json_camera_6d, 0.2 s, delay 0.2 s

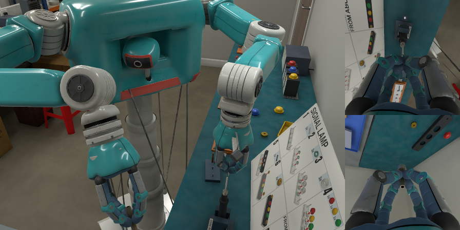R -67 162 452, 29 95 5, 79 -21 -57, 5, tips 0 -9 123, 8 0 124, 0 10 123, -10 0 123. L 129 119 647, 1 84 54, -79 34 -51, 2, tips 0 8 122, 7 0 123, 0 -8 123, -8 0 123. Base. Camera 1489, -1 -84 -54
{"right": {"position": [-0.067, 0.162, 0.452], "rotation": [0.532, -0.208, 0.821, 0.794, -0.212, -0.569], "gripper": 0.005, "thumb": [0.000, -0.009, 0.123], "index": [0.008, 0.000, 0.124], "middle": [0.000, 0.010, 0.123], "ring": [-0.010, 0.000, 0.123]}, "left": {"position": [0.129, 0.119, 0.647], "rotation": [0.613, 0.422, -0.668, -0.790, 0.337, -0.513], "gripper": 0.002, "thumb": [0.000, 0.008, 0.122], "index": [0.007, 0.000, 0.123], "middle": [0.000, -0.008, 0.123], "ring": [-0.008, 0.000, 0.123]}, "base": [0.000, 0.000, 0.000]}

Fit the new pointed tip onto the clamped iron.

{"right": {"position": [-0.067, 0.162, 0.452], "rotation": [0.532, -0.208, 0.821, 0.795, -0.212, -0.569], "gripper": 0.000, "thumb": [0.000, -0.005, 0.121], "index": [-0.002, -0.002, 0.118], "middle": [0.000, 0.005, 0.120], "ring": [-0.001, -0.002, 0.119]}, "left": {"position": [0.130, 0.128, 0.653], "rotation": [0.613, 0.421, -0.668, -0.790, 0.336, -0.513], "gripper": 0.000, "thumb": [0.000, 0.004, 0.120], "index": [-0.002, 0.001, 0.118], "middle": [0.000, -0.002, 0.119], "ring": [0.001, 0.001, 0.118]}, "base": [0.000, 0.000, 0.000]}
